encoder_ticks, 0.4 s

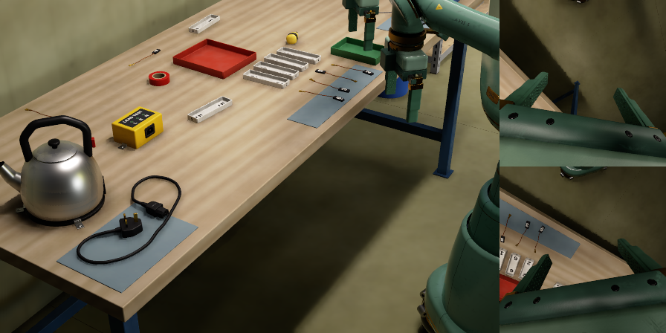R joints 107 30 -92 99 138 -113 106, 461 -114 265, 0 0 -100, 0 100 0, 110. L joints 102 47 -83 91 141 -128 91, 504 276 289, 0 0 -100, 0 100 0, 110. Torso joints 379. Base. Camera 1035 1543 1006, -15 -83 -54, -98 19 -2
3261,2389,1005,3175,3613,762,3256,110,3213,2586,1107,3082,3656,586,3079,110,379,0,0,2048

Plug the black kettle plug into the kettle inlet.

3260,2388,1005,3172,3613,762,3255,110,3212,2586,1107,3080,3655,586,3077,110,379,7,8,2036
